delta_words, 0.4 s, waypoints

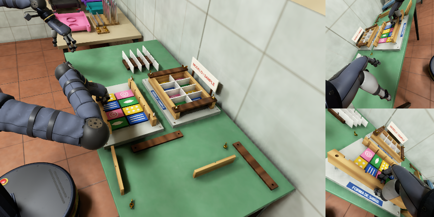R -226 711 765, 2 100 -2, 90 -1 44, 16, tips 15 30 124, 24 61 125, 7 61 126, -10 43 56, -22 42 51. L -463 628 1093, 1 100 0, -95 1 32, 96, tips 15 9 124, 24 -102 125, 6 -102 125, -10 -41 66, -21 -39 60. Base. Camera 801, 6 68 73, 100 -9 0

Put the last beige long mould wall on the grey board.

R down 28 tipaway 0 close 15t500505499i500498499m500498499r500499503l501499503 L right 0 tipaway 0t500500500m500500500r500500500l500500500 B500500500
